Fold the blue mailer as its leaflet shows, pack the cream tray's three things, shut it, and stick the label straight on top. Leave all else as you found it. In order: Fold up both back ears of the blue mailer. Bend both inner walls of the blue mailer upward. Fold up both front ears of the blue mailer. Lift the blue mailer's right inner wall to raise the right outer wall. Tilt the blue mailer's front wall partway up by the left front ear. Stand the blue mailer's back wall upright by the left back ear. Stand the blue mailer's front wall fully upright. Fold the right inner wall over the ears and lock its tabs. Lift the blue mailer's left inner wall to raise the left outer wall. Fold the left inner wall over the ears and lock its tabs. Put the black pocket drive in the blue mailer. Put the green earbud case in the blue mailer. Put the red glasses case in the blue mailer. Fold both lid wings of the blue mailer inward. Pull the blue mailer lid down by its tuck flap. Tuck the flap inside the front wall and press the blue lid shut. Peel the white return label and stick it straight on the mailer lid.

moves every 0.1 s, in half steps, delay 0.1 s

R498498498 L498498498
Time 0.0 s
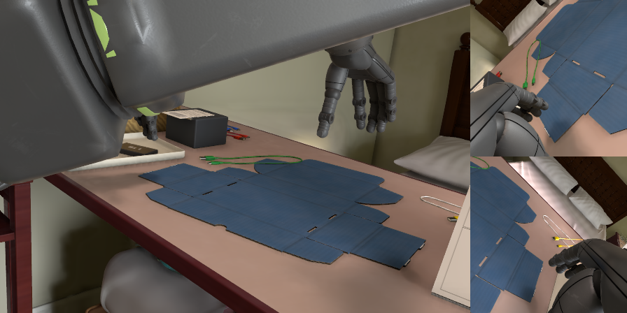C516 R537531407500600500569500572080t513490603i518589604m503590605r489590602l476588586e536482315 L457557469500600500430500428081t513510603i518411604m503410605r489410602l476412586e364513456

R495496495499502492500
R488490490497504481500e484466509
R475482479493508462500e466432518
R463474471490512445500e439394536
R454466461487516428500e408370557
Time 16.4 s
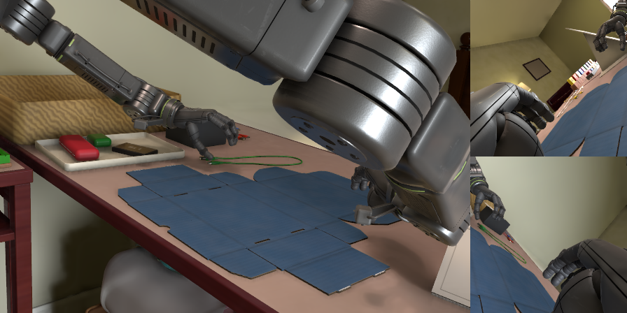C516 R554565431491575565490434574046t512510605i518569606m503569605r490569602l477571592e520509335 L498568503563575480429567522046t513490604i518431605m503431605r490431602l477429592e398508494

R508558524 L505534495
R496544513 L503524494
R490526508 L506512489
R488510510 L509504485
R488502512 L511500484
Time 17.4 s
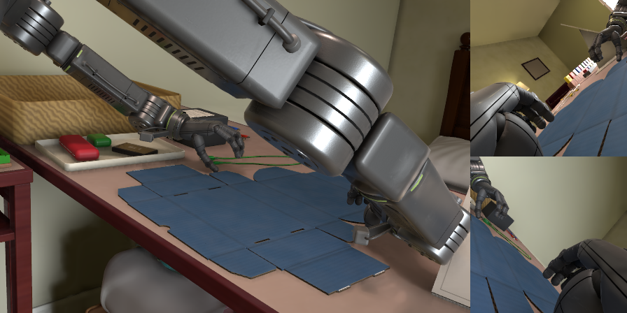C516 R555572437490575566489434574049t511507604i518569606m503569605r490569602l477571592e517515351 L501572501563575480429566523049t511493604i518431605m503431605r490431602l477429592e402512492

R491464503t503504500 L503466492t502496501
R489462506 L506462489
R488464510t503505500 L508462487t503494500
R488470510t504505500 L506470487
R491480506t504506500 Lt504493500
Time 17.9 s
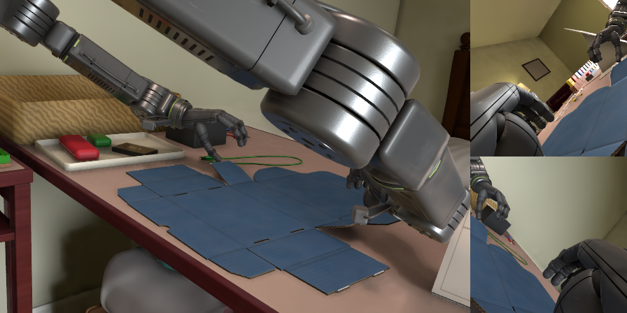C516 R554566439490575566489434574049t511507604i518569606m503569605r490569602l477571592e519512346 L502565499563575480429566523049t511493605i518431605m503431605r490431602l477429592e400509494

Rt504506500 L501492492
Rt504506500 Lt504494500
L501498496
Lt505494499
Rt504505500
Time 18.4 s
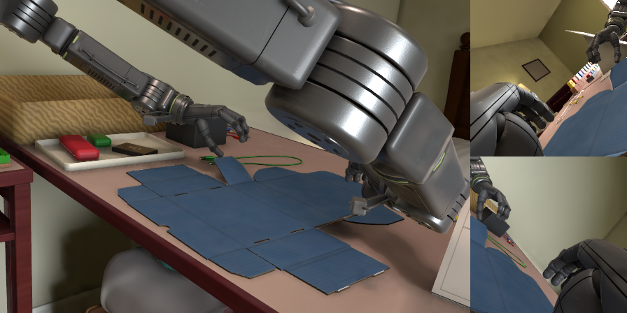C516 R553564439490575566489434574046t512510604i518569606m503569605r490569602l477571592e520511345 L502564499563575480429566523046t511490605i518431605m503431605r490431602l477429592e399507495

hold
hold
hold
R490490510t504504500 L510490492t504498500
R482480519502502500500 L519480483498502498500
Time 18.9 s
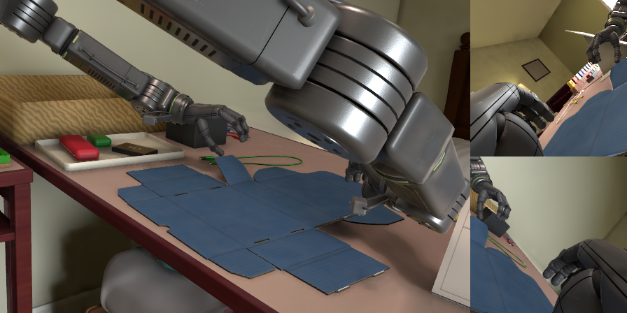C516 R553563439490575566489434574046t512510604i518569606m503569605r490569602l477571592e520511345 L502563499563575480429566523045t512488604i518431605m503431605r490431602l477429592e399507495

R473472528 L527472474t504498501
R469470535t505504500 L530470467t504498501
R467476537 L533476465
R474482532 L528484468
R493492505t503498501 L507492493t501501500
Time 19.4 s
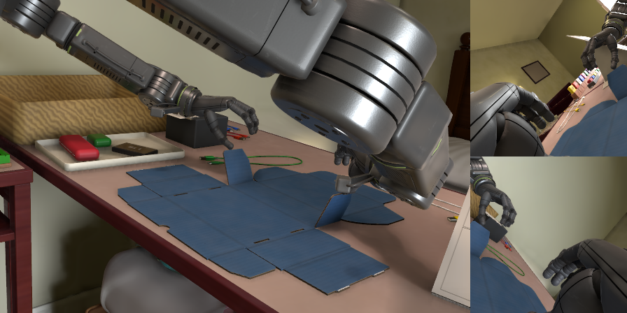C516 R548558445491575566489433574041t514515604i518569606m503569605r490569602l477571592e521509344 L507558494563575479429567523042t516486604i518431605m503431605r490431602l477429592e401505495

R518504477t502497501 L482506519t499503500
R538528450t500496501 L459530545t498504500
R548554439t499496500 L449554558t497503500
R537574452t497498500 L457574547t497502500
R519576473 L475576526
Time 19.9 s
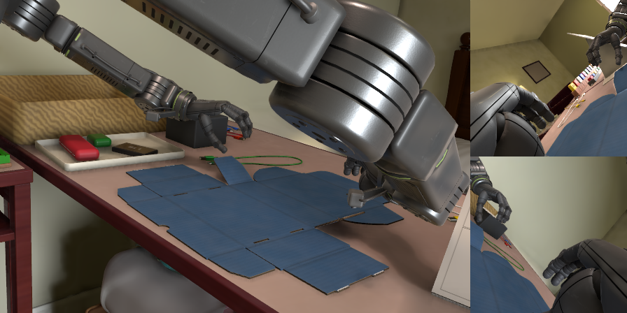C516 R553563439491574566489433573045t516511605i518569606m503569605r490569602l477571592e520510343 L503563500564574479430567523046t514489605i518431605m503431605r490431602l477429592e400506495

R496542499 L499542496
R478496520t499500500 L517496475
R465456536 L530456459
R455438547 L538438448e501468514
R447442557 L548444439
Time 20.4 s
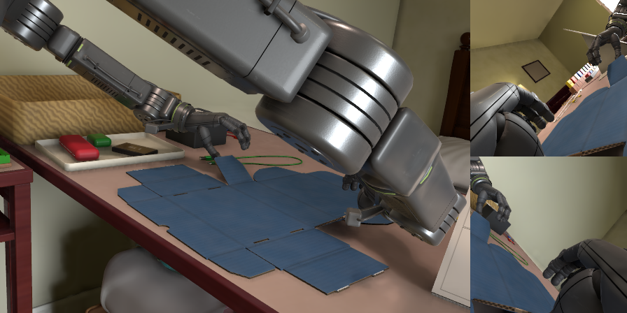C516 R551565442491574566489433574046t513510605i518569606m503569605r490569602l477571592e519513346 L505565497564574479429567523047t513490604i518431605m503431605r490431602l477429592e402509493

R442458565500502500500t500500499 L555458433500498500500
R439482570500510500500 L558484427500490500500
R439506570500518500500t500501499 L560506427500482500500
R446532563500530500500 L553532434500470500500
R454548553502536500500 L544548445500464500500
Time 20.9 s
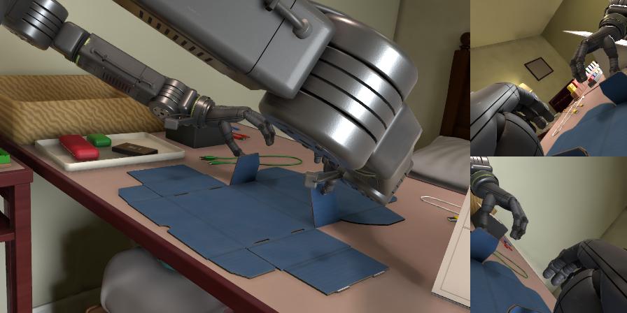C516 R540562456496575567496433574047t512509604i518569606m503569605r490569602l477571592e518515348 L517562483565574484428567517047t512491604i518431605m503431605r490431602l477429592e406513490

R465558538500532500500 L532558459500468500500t501498500
R475554526500524500500 L521556471500476500500
R485538514500514500500t501501501 L511540484
R493522507 L504522491500492500500
hold
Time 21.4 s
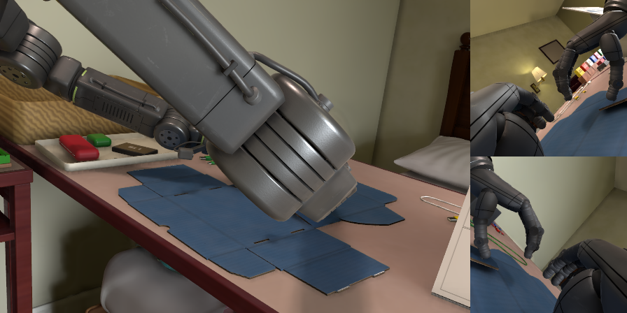C516 R535571462506574566507433574045t512511604i518569606m503569605r490569602l477571592e510525351 L522571478567574494426567506045t513489604i518431605m503431605r490431602l477429592e407526480

R498500500 L498500498
R501480496500494500500t501498500 L495480503500506498500t502502500
R506456491500484500500 L492456509500516498500t502503500
R514428478500474500500t501498500 L482428519500526498500
R523412463500468500500t500498500 L468410529500532500500t500502500
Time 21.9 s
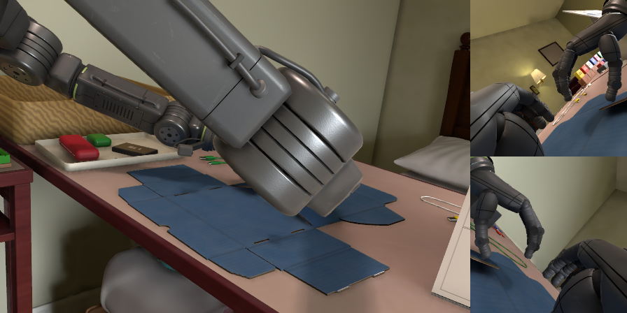C516 R536566461502574567503433574046t513510605i518569606m503569605r490569602l477571592e514521350 L521566479567574491427567510046t513490604i518431605m503431605r490431602l477429592e406522484

R533412441500468500500t500499500 L447412543500532502500
R541426420500472500500 L427426556500528502500t499500500
R543452398 L405454562
R544476382500490502500 L389476563
R540496371 L379496561
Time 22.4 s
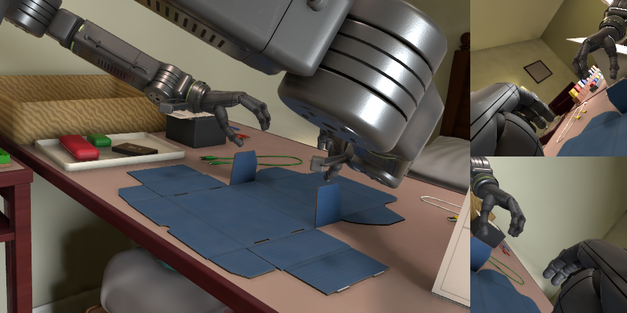C516 R543554448492574566491433574046t513510605i518569606m503569605r490569602l477571592e521508342 L509553488564574481429567522047t513490604i518431605m503431605r490431602l477429592e401505495

R536508366 L376510559500504500500
R530524369500498500500 L375526551
R523540372 L376540543
R515554375 L377554537
R510564380 L383564530
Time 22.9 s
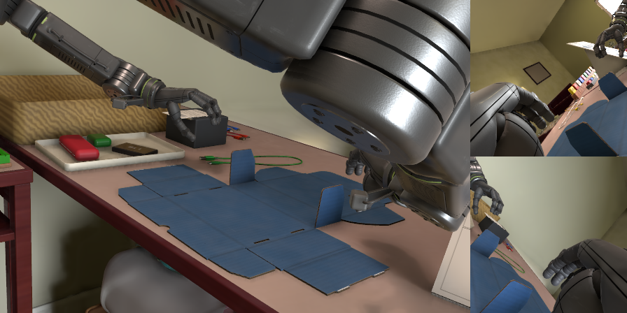C516 R549557422491574566490433574046t513510605i518569606m503569605r490569602l477571592e520505325 L485557498564574479430567523047t513490604i518431605m503431605r490431602l477429592e383500498

R505566393 L396568524
R502568413 L414568517
R498562445 L444562508e497522491
R494554475 L473554501
R492536497 L495534493
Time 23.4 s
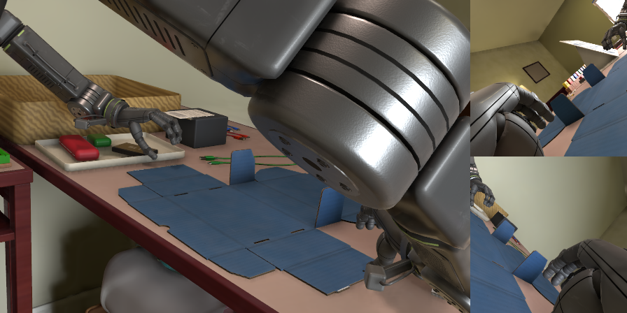C516 R550570404491574566490433573046t513510605i518569606m503569605r490569602l477571592e516509318 L467571503564574479430567523047t513490604i518431605m503431605r490431602l477429592e374504496

R490518508 L506518489
R488504512 L509504483
R486498512 L509498483
R488492508 L506492487
R493484505 L503484494
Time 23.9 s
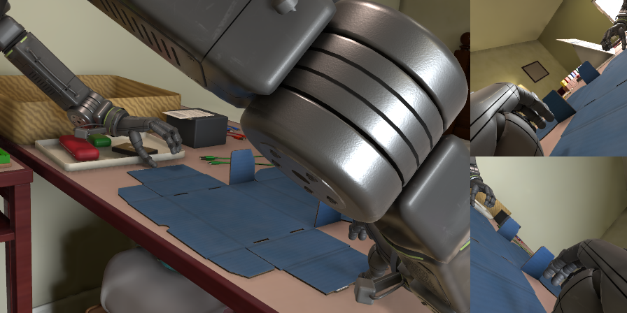C516 R548574405491574566490433574047t512509604i518569606m503569605r490569602l477571592e515512319 L468574500564574479429567523047t511491604i518431605m503431605r490431602l477429592e376506496

R495478503t501501500 L503478496
R496472501t501503500 L501472496t502498500
R495468503 L503468492
R491466506t502504500 L506464491t503496501
R488464510t503505500 L508464487
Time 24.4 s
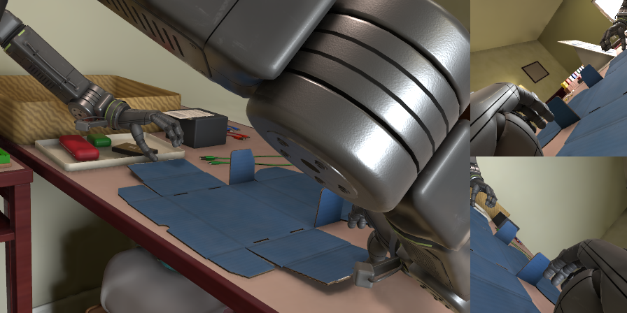C516 R547569406491575566489433574049t510507604i518569606m503569605r490569602l477571592e516508316 L469568500563575480429567523050t511494604i518431605m503431605r490431602l477429592e374503496

R487466514t503506500 L511468486t504494501
R488476512t504507500 L508478487t504492500
Rt505508500 Lt505490500
Rt506509500 Lt506489500
Rt507510500 Lt507489500
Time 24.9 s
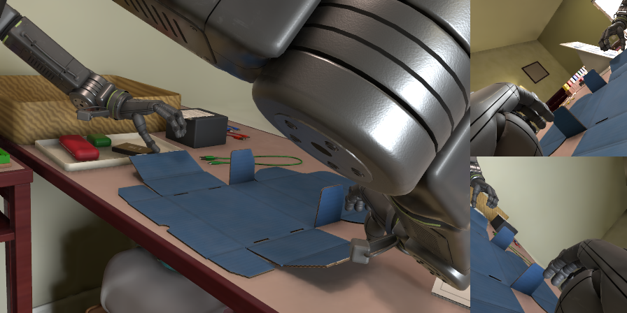C516 R546564407491575566489434574050t509506604i518569606m503569605r490569602l477571592e516506314 L470564498563575480429566524051t510495605i518431605m503431605r490431602l477429592e372501497

Rt508511500 L503500494t507488500
Rt509511500 Lt508487499
Rt509512500
Rt509512500 Lt508487499
hold
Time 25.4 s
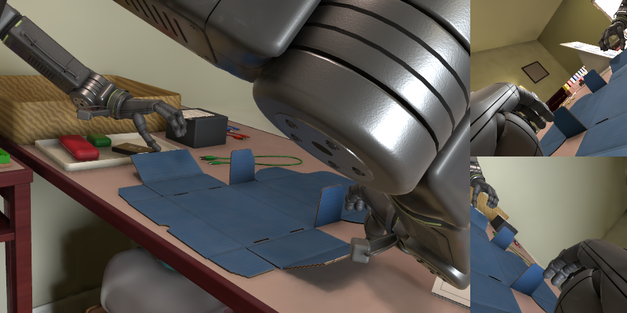C516 R546564407491575566489434574048t511508604i518569606m503569605r490569602l477571592e516506314 L470564498563575480429566524047t512491604i518431605m503431605r490431602l477429592e372501497

Rt509511500
Rt509510499
hold
hold
Lt507491500
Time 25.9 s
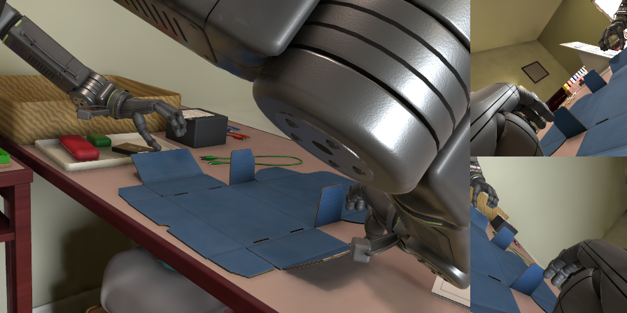C516 R546564407491575566489434574044t512512604i518569606m503569605r490569602l477571592e516506314 L470564498563575480429566524046t512489604i518431605m503431605r490431602l477429592e372500497

Rt509506500
hold
R494502509498500502500t509505500 L508500491499500504500t508492499
R489498516486500499500 L514498488502500513500
R483494525472500497500t509505500 L524492482507502528500
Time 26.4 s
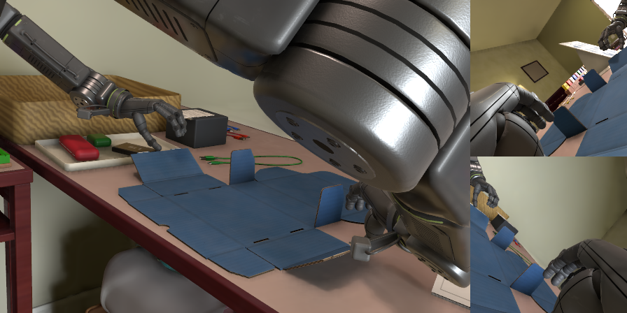C516 R546564408491577564489436576045t512511605i518569606m503569605r490569602l477571592e517505314 L470564498561577480427564524046t512490604i518431605m503431605r490431602l477429592e372499497

R475490536454500496500 L533490473513502543500
R469488545442502494500e542410538 L541488467516502556500t508491500
R466490551436502493500 L546490461519500562500t509489500
R469494547438502493500t514511500 L543492463520498560500t511487500
R475500538446502494500t516513500 L536498472517498550500t513484500
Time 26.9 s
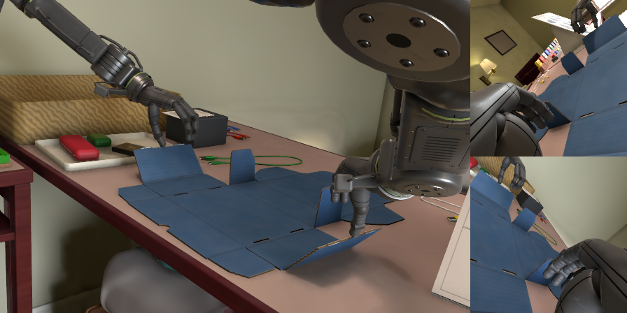C516 R542562414495594534486465593051t507505604i518569606m503569605r490569602l477571592e523492319 L476562493533594488411535531052t508496604i518431605m503431605r490431602l477429592e381487501

R479504529456502494500t518515499 L526502478515498541500t515483500
R480506523462502495500t518516499 L520506479512498537500t515482499e599430481
R478508522464502496500t518516499 L521506475512500535500t514482499e585454479
R475510526464502498500t516513498e494438611 L524510470512498535500t512483498e579474478
R472514532466502496500t514506499e490458600 L528512467511498530500e573486477
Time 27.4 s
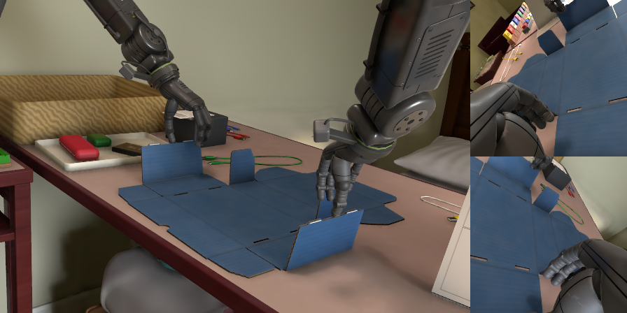C516 R538561419500600504486496599037t516519603i518569606m503569605r490569602l477571592e528470340 L480561489503600499406503533041t515485604i518431605m503431605r490431602l477429592e404466500

R471512535t507499500 L533512463t507495499e565494477
R475504528492502499500t505493502 L526506470503498505500t503503501e537498486
R491490504510502502500t502490502 L504492489498498489500t501508502e482516509
R510476479530500503500t491490502 L480478511491500472500t499510502e406548534
R527466454548500507500t489492501 L457468533483500456500t498510501
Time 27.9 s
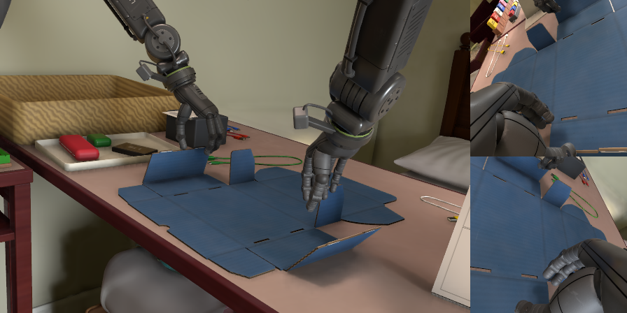C516 R535562424500600495487505599040t526516604i518569606m503569605r490569602l477571592e527465352 L485562485495600501405495532036t522480604i518431605m503431605r490431602l477429592e413464496

R540466438560500507500t488495500 L446468549480500443500t497509501
R550474428566500508500 L438474564481498438500t492506500
R545484419566502508500 L426484562481498436500
R513494405564502507500 L408494536483496438500t494501500
R474502398560502505500 L395500497484496440500
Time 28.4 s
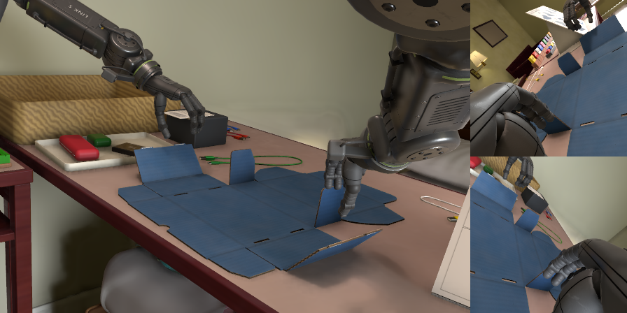C516 R541557412493592538488461591046t513510604i518569606m503569605r490569602l477571592e522491315 L474557492536592485413539529047t514490605i518431605m503431605r490431602l477429592e372493499

R438508395556502504500 L387506461486498445500
R419516410550502505500 L395516438488498453500
R410538449536502504500 L433538423492498466500
R410558492524502502500 L473558416494498479500
R419572520 L504572419
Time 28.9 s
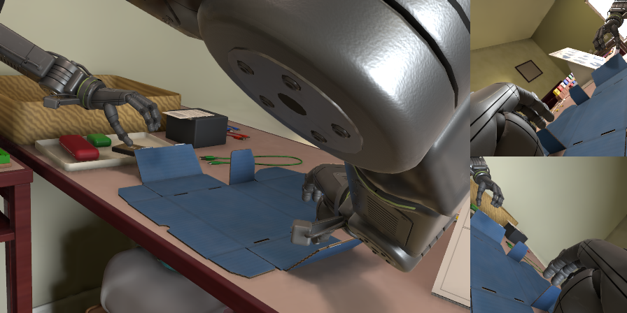C516 R528560398491577564490436576046t513510604i518569606m503569605r490569602l477571592e511499299 L458560482561577480427564525047t513490605i518431605m503431605r490431602l477429592e354502490

R434574529 L514574433
R455564522 L512564453
R473550513 L507550471500500498500
R484530511 L507530481
R488514512 L509516485
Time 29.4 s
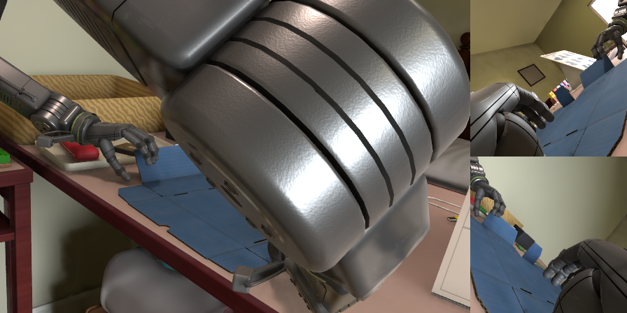C516 R517573402491574566490433574046t513510604i518569606m503569605r490569602l477571592e507510302 L460573471563574479430567524047t513490605i518431605m503431605r490431602l477429592e355514485

R487504514 L511504486
R488498512 L509498485
R491490506 L506490489
R493482503 L503482494
R496476501 L501476496t502499500
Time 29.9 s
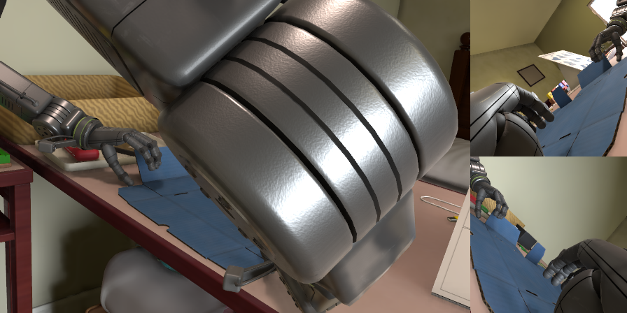C516 R515573405491575566490433574049t511507604i518569606m503569605r490569602l477571592e507511303 L462573469563574479429567524049t511492605i518431605m503431605r490431602l477429592e356516484

R496472501t502503501 L501472496t503498500
R495468505t503504501 L503468494t503497499
R492464509 L506466491t504496499
R490464510t503506500 L508464487t504495500
R488468510t504507500 L509468485t504494500
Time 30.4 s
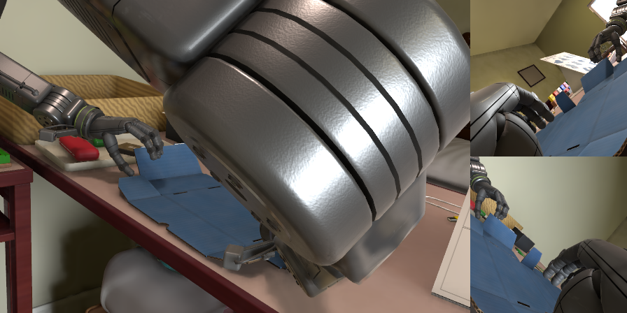C516 R514567406492575566490433574049t511507605i518569606m503569605r490569602l477571592e508508301 L463567468563574479429567524050t511493604i518431605m503431605r490431602l477429592e355513485

R490478508 L506478489t504494500
Rt504507500 L503488492t504493500
hold
Lt504494500
Rt504506500
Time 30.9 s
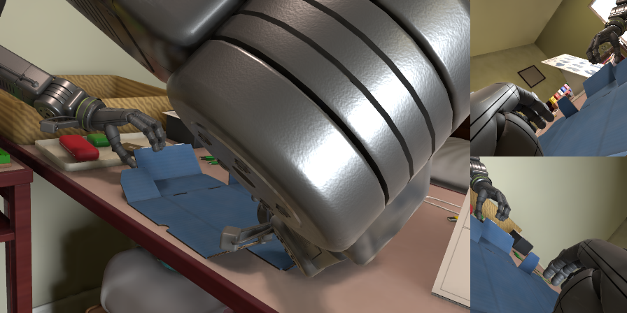C516 R514564407492575566490434574047t512509605i518569606m503569605r490569602l477571592e508507300 L464564467563575479429567524047t512491604i518431605m503431605r490431602l477429592e355512486

Lt504494501
hold
R492494509t505506499 L506494491
R485484516 L511484482t504495500
R477474526 L519474473
R472470533 L526470466498498500500
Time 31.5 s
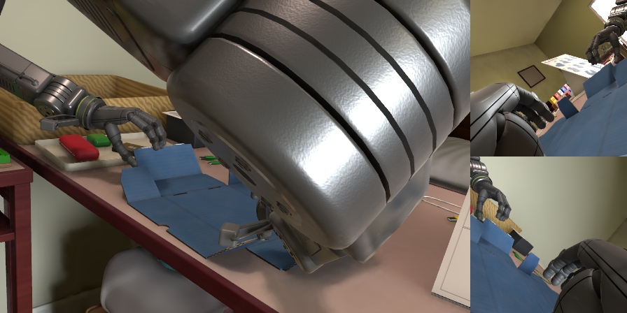C516 R512562408492575566490434574045t512511604i518569606m503569605r490569602l477571592e508506300 L464562466563575479429567524046t511490605i518431605m503431605r490431602l477429592e355512486

R469474537 L531474463t506495500
R471480535t503500501 L531480463t505498500
R487488514t502498501 L513488484
R511496484t501496501 L488498512500500498500t502504500
R533520455t500496501 L462520540t501504500
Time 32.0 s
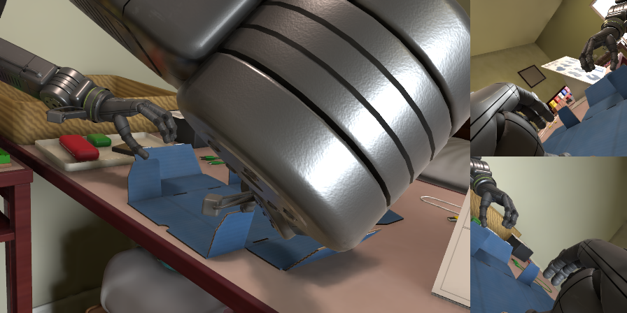C516 R508558414491575566490433574041t516515604i518569606m503569605r490569602l477571592e509507302 L469557460563575479429567523041t516485604i518431605m503431605r490431602l477429592e357513486

R546546439t497496500 L449548558t497504500
R540570446 L454570551t496503500
R528582467t497498500 L470582533
R505554493 L493554505
R485510516 L513510482t499501500
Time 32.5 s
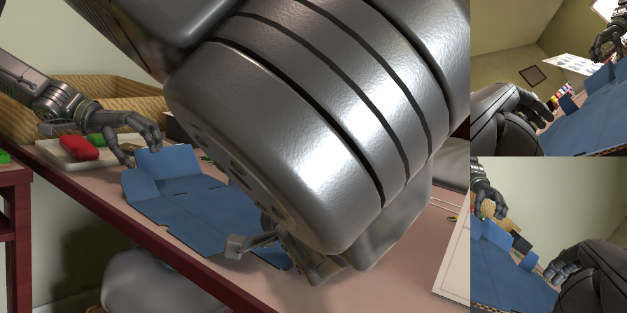C516 R515567405491574566490433574046t513510605i518569606m503569605r490569602l477571592e508508301 L462567469564574479430567523045t513489604i518431605m503431605r490431602l477429592e354513485

R470466533 L527466462
R457444545 L537442452
R449442556 L545444441
R444452563 L553454434
R441476571500506500500 L558476429500494500500t501500500
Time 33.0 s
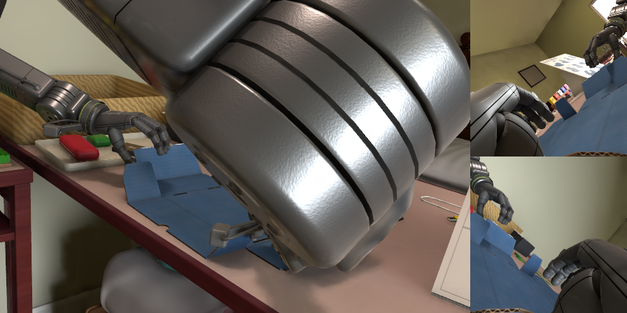C516 R509562413492575566490433574047t512509605i518569606m503569605r490569602l477571592e508511303 L468562461564574479429567523047t512490604i518431605m503431605r490431602l477429592e358516485

R440500573502514500500 L560498427500484500500
R443526567502526500500t501502500 L555524433500474500500t501499500
R452546554502534500500 L547544443500466498500
R464556540500536500500t501502499 L534556457500466500500
R475558528498530500500 L524558468500472500500
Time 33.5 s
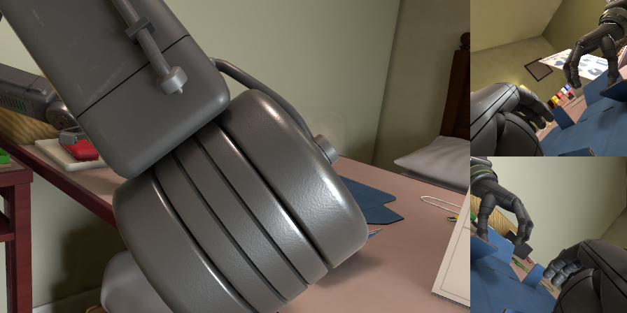C516 R499564426498574567498433574047t512509605i518569606m503569605r490569602l477571592e499526308 L479563449565574486427567515047t512491604i518431605m503431605r490431602l477429592e363531474

R485544518 L514544480500482500500t501499500
R492528509500510500500t501500500 L508526489500490500500
R497512504500504500500 L503512496
hold
R501484496500494500500 L498494500500502500500t501501501
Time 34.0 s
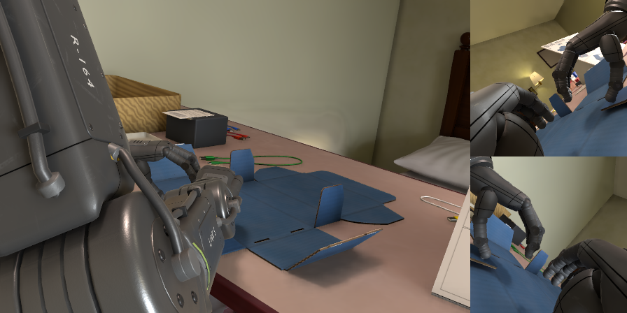C516 R496571429507574566508433574044t513512604i518569606m503569605r490569602l477571592e484539311 L482571445567574495426567505045t512489604i518431605m503431605r490431602l477429592e364542459

R503462492500486500500t501498501 L495480503500508500500
R513432482502476500500 L493460507500514500500
R522412469500468500500t501498501 L488442510500520498500t501502500
R539408452500468500500t500499500 L480432519500524498500
R558416435500472500500 L473428526500526500500t500501500
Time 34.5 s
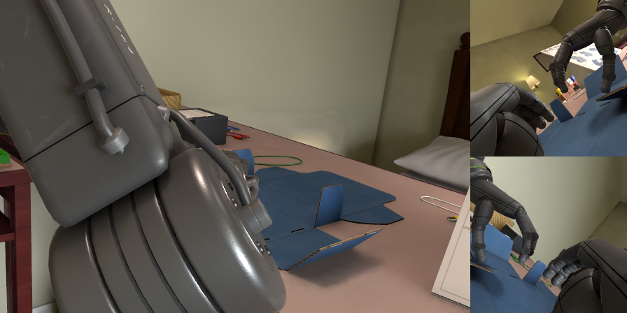C516 R497563428500574567500433574046t513510605i518569606m503569605r490569602l477571592e496529309 L482566446566574491426567510046t513490605i518431605m503431605r490431602l477429592e364537466

R583434424500480502500 L473432536499520504500
R600452419 L478440541500512512500
R610466418498494500500 L493456539500496520500
R616476421499498496500 L508472536503482527500
R613500435495496481500 L519486530504470533500
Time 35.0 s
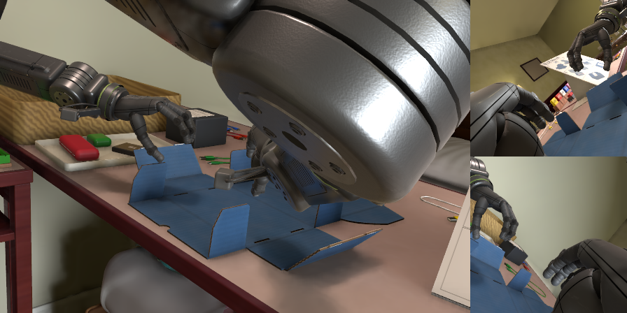C516 R515550412491574566490433574047t513509605i518569606m503569605r490569602l477571592e512498301 L478553453560579485423562517047t513491605i518431605m503431605r490431602l477429592e365518486

R610528453491494462500 L526494527504466535500
R603552472488492445500 L528498525504464533500
R594568485485492434500 L528498523505466531500
R579564492487492439500 L523496520503472527500
R562556495487494447500 L516496515504478521500
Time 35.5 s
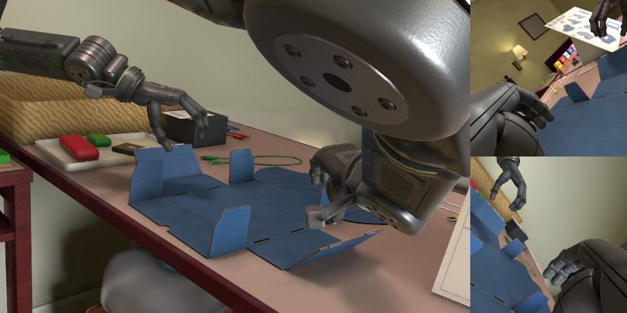C516 R538557404512578561467445577047t513509605i518569606m503569605r490569602l477571592e515498304 L483553460542591499409542499047t513491605i518431605m503431605r490431602l477429592e374521487

R539536497492496464500 L508496510503486515500
R520518500
R506506499497500491500
R500500500 L498500500500498500500
L498500500
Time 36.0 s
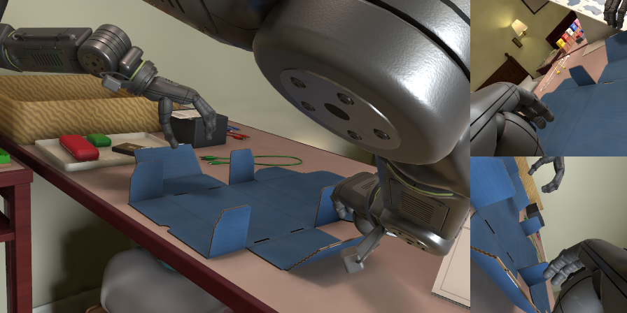C516 R545564404525577558455456578047t513509605i518569606m503569605r490569602l477571592e515500307 L484553461534594503406534492047t513491605i518431605m503431605r490431602l477429592e378522487

hold
hold
hold
R495508505t500501500i500499500m500499500r500499500 L514506501498492510500i500501500m500501500r500501500l500502500
R490520510t500505500i500495500m500495500r500495500l500496500 L533516500494484521500t499496499i500505500m500505500r500505500l500506500
R487530516 L559526499491472537500
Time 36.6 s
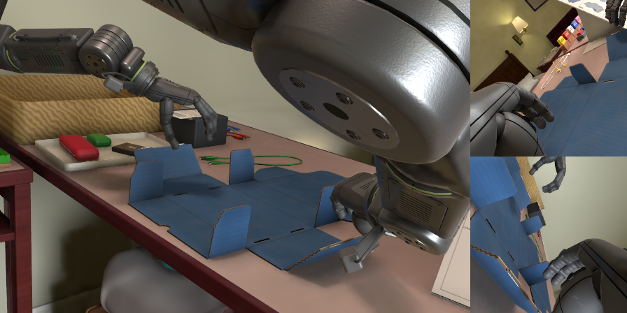C516 R545564404526577558455456578046t513510605i518568606m503568605r490569602l477571592e515500307 L485553461532595503406532490046t513490605i518432605m503431605r490431602l477430592e378523486

R484534520t499505500i500495500m500495500r500495500l500496500 L574540497489464549500t499495500i500505500m500505500r500505500l500505500
R485534518t499504500i500494500m500495500r500495500l500496500 L570562496491464547500t500496500i500504500m500504500r500504500
R485530516t500504500i500494500m500495500r500495500l500496500 L554582495493472537500t500496500m500503500
R488520510t500504500i500494500m500495500r500495500l500496500 L531594495496482524500t500496500i500502500
Rt500505500i500494500m500495500r500495500l500496500 L513594498t500499500
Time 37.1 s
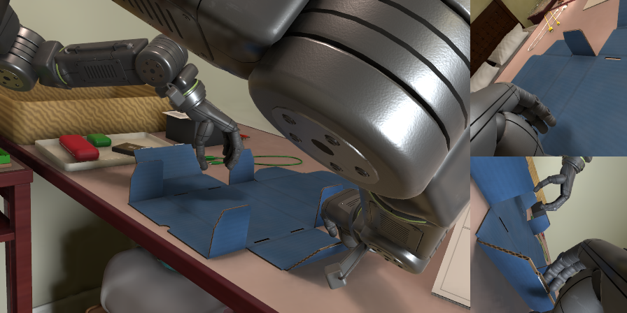C516 R542571408525577558455456578029t513517605i518558606m504559605r490560602l477563592e515505311 L498567461501600500406501467032t513483604i518439605m503439605r490438602l477436592e403529479

Rt500505500i500494500m500495500r500495500l500496500 L500580500t500496500i500503500m500502500
Rt500505500i500494500m500495500r500495500l500496500 L496562501t500499500i500499500m500501500
Rt500505500i500494500m500495500r500495500l500495500 L496538499t500501500i500499500
Rt500505500i500494500m500495500r500495500l500495500 Lt500501500m500499500
Rt500505500i500493500m500495500r500495500l500495500 Lt500501500
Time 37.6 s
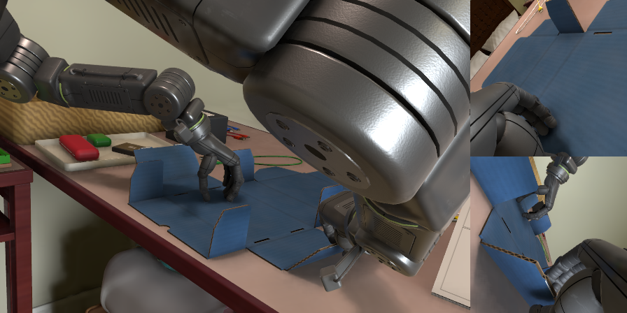C516 R542572408526577558455456578015t513524605i518550606m504552605r490553602l477557592e515506311 L499578461500600500406500466029t513481604i517440605m503440605r490438602l477436592e404532475

Rt500505500i500493500m500495500r500495500l500495500
Rt500505500i500494500m500495500r500494500l500494500 L498512502
R498498502t500506500m500494500r500494500l500494500 Lt500502501m500498501
R495484505496500497500t500502499i500497499m500499499r500493500l500493500 Li500498501
R492470511491500494500t501508497i500494498m500499499r500494500l500491500
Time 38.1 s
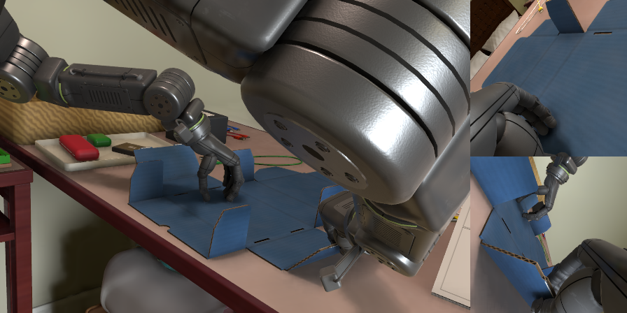C516 R542571408526577558455456578002t513529605i518543606m504544606r490543603l476548592e515505311 L499578461500600500406500466029t512482604i517440605m503440605r490438602l477436592e404532475

R484454520482498489500t502514494i499491496m500498498 Li501497501
R479442527474498485500t502519492i499490495m500497498r501497498 Lm500497501
R469434539469500482500r501496498 Li501496501
R461432548465500481500t502520493m500498499l501499500
R453434557463500479500t502519493i499493497
